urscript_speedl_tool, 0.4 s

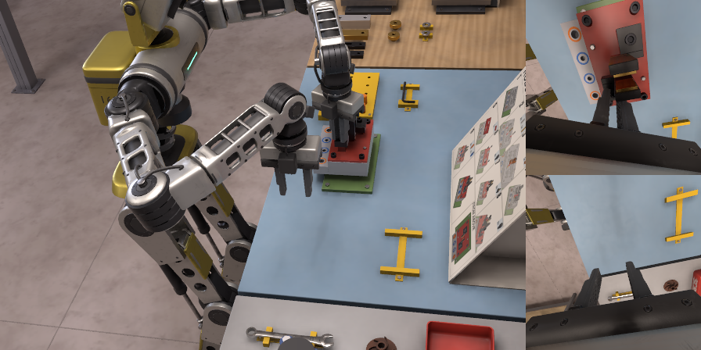R -48 938 1046, 0 100 0, 98 0 -21, 40. L 57 1018 1308, 1 100 1, 79 0 -61, 12. Base. Camera 2017, -8 65 76, 99 12 0

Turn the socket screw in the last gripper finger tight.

speedl(in_tool([0.000, 0.000, 0.000, 0.00, 0.00, 0.00]), a=5) # right
rq_move(162) # right
speedl(in_tool([0.004, -0.011, -0.001, 0.00, 0.01, 2.07]), a=5) # left
rq_move(255) # left
set_base([0.000, 0.000, 0.000])
